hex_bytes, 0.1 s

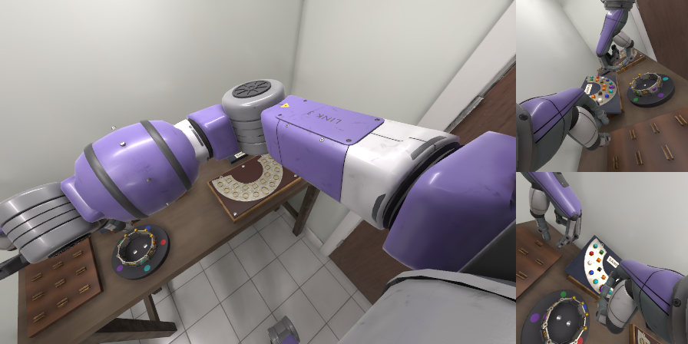R -283 409 193, 12 99 8, -54 0 84, 0, tips 17 36 106, 19 54 107, 6 44 65, -11 42 58. L -454 433 164, 12 98 16, -60 20 -78, 16, tips 15 -31 124, 24 -61 125, 6 -62 125, -10 -40 66. Base. Head -34 52. Camera 507, 0 79 62, 100 0 0

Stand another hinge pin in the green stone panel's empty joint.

8C97CB8608077ED7E7FFF800800800800800800800800800800800800800800800800800800D64800800800800800800800800800800800800800800800800800
